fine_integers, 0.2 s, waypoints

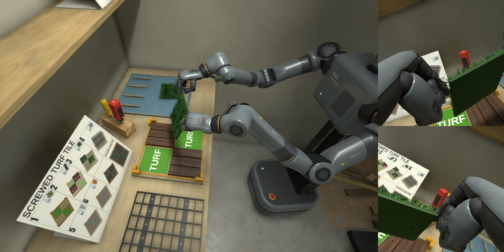R 812 -84 1144, 43 22 -88, 90 -8 42, 0, tips 23 44 81, 24 49 124, 6 44 75, -13 40 67. L 787 95 1139, 36 -41 -84, -90 7 -43, 0, tips 23 -44 80, 24 -49 124, 6 -44 75, -13 -40 67. Base. Camera 814 586 1726, -4 -63 -77, -100 7 0
81156,-8358,114362,20843,20268,7162,0,2345,4390,8065,2362,4875,12431,560,4356,7506,-1310,4032,6713,78700,9521,113921,-19356,22925,-8993,0,2306,-4421,8033,2361,-4870,12432,560,-4376,7509,-1312,-4043,6694,0,0,0

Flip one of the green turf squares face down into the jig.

81065,-7988,114417,20793,20333,7202,0,2347,4441,8070,2375,5136,12390,560,4355,7495,-1293,3957,6724,78627,9142,114006,-19315,22978,-9066,0,2307,-4469,8024,2461,-5569,12532,560,-4375,7498,-1294,-3967,6708,0,0,203
